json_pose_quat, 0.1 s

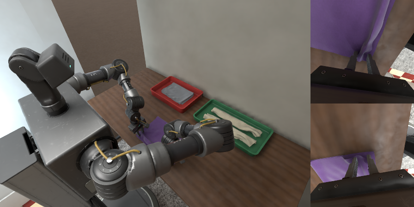R 396 -174 846, 9 0 -100, -99 -6 -9, 28. L 380 120 844, 9 0 -100, -99 -6 -9, 28. Base. Camera 54 -508 1755, 45 58 -68, 73 -67 -9
{"right": {"position": [0.396, -0.174, 0.846], "rotation": [0.030, -0.727, 0.685, -0.032], "gripper": 0.028}, "left": {"position": [0.380, 0.120, 0.844], "rotation": [0.032, -0.729, 0.683, -0.032], "gripper": 0.028}, "base": [0.000, 0.000, 0.000]}

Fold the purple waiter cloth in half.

{"right": {"position": [0.397, -0.174, 0.860], "rotation": [0.029, -0.727, 0.685, -0.032], "gripper": 0.031}, "left": {"position": [0.381, 0.120, 0.859], "rotation": [0.032, -0.728, 0.684, -0.031], "gripper": 0.031}}
